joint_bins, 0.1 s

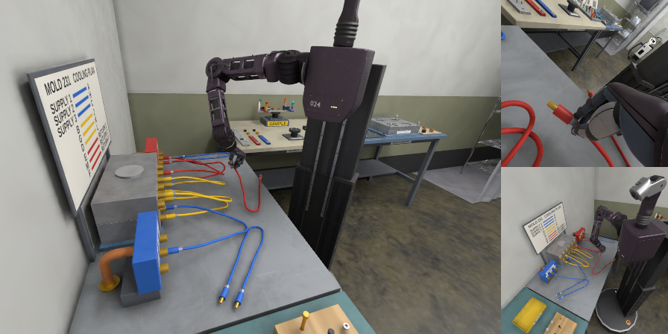R joints 61 84 -125 115 -96 58 54, 115 -362 88, 0 -13 -99, -91 40 -6, 5, tips 13 26 106, 21 44 106, 6 43 107, -8 36 47, -18 35 43. Torso joints 839. Base. Camera 909 234 572, -76 -49 -44, -57 82 7

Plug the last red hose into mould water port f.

131 135 131 132 120 142 125 0 128 130 127 128 126 128 128 127 127 128 128 128 128 128 128 128 128 128 128
